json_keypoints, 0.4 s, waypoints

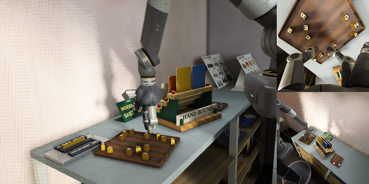R 504 -106 961, 3 -3 -100, 49 -87 4, 26, tips 0 -26 176, 30 124 157, 0 23 179, -30 125 157. Base. Camera 293 763 1297, 27 -94 -21, -96 -26 -5
{"arm": {"points": [500.6, -102.2, 1081.1, 492.7, -85.7, 960.3, 515.3, -125.7, 962.1], "thumb": [0.0, -25.7, 175.5], "index": [30.3, 124.4, 157.4], "middle": [0.0, 23.5, 178.5], "ring": [-30.3, 125.0, 156.8]}, "base": [0.0, 0.0, 0.000]}

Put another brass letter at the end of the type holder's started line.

{"arm": {"points": [419.2, -113.6, 1072.1, 412.1, -96.1, 951.4, 428.2, -138.8, 952.9], "thumb": [0.0, -25.9, 175.5], "index": [30.3, 124.3, 157.5], "middle": [0.0, 23.6, 178.5], "ring": [-30.3, 124.9, 157.1]}}
